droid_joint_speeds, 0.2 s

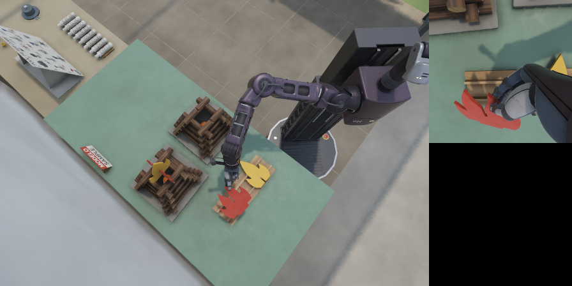R joints 39 107 -63 86 122 -44 148, 378 -589 133, 91 4 -41, -41 -2 -91, 2, tips 13 30 104, 20 43 105, 5 45 104, -9 35 47, -18 35 43. Torso joints 609. Base. Camera 539 -658 1225, -31 1 -95, 3 100 0

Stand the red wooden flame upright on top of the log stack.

[0.00, 0.01, 0.02, 0.00, 0.00, -0.02, 0.01, 1.00, 0.000, 0.000, 0.000, 0.000, 0.000, 0.000, 0.000, 0.000, 0.000, 0.001, 0.004, -0.005, 0.000, 0.000, 0.000, 0.000, 0.000, 0.000, 0.00]
